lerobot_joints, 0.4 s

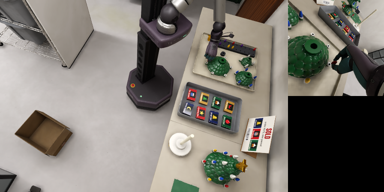R joints -85 51 -34 120 -23 27 125, 346 214 913, 0 0 -100, 71 -70 0, 2, tips 15 33 124, 16 57 125, 7 45 64, -10 42 56, -22 41 51. Torso joints 788. Base. Camera 666 -672 1953, -31 28 -91, 58 81 5
{"j1.pos": -85.0, "j2.pos": 50.6, "j3.pos": -33.8, "j4.pos": 119.6, "j5.pos": -22.6, "j6.pos": 27.1, "j7.pos": 125.5, "grip.pos": 3, "thumb_x.pos": 14.6, "thumb_y.pos": 33.4, "thumb_z.pos": 124.1, "index_x.pos": 15.9, "index_y.pos": 56.8, "index_z.pos": 125.4, "middle_x.pos": 6.5, "middle_y.pos": 44.9, "middle_z.pos": 63.7, "ring_x.pos": -10.4, "ring_y.pos": 42.0, "ring_z.pos": 56.0, "little_x.pos": -21.7, "little_y.pos": 41.4, "little_z.pos": 51.3, "t1.pos": 788.4, "forward.pos": 0.0, "left.pos": 0.0, "turn_left.pos": 0.0}

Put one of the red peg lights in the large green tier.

{"j1.pos": -84.7, "j2.pos": 52.5, "j3.pos": -33.4, "j4.pos": 118.8, "j5.pos": -22.2, "j6.pos": 26.1, "j7.pos": 126.1, "grip.pos": 0, "thumb_x.pos": 17.1, "thumb_y.pos": 47.4, "thumb_z.pos": 120.0, "index_x.pos": 18.1, "index_y.pos": 42.8, "index_z.pos": 120.3, "middle_x.pos": 6.5, "middle_y.pos": 44.8, "middle_z.pos": 63.5, "ring_x.pos": -10.1, "ring_y.pos": 41.9, "ring_z.pos": 56.3, "little_x.pos": -21.2, "little_y.pos": 41.5, "little_z.pos": 51.4, "t1.pos": 788.4, "forward.pos": 0.0, "left.pos": -0.1, "turn_left.pos": 0.0}
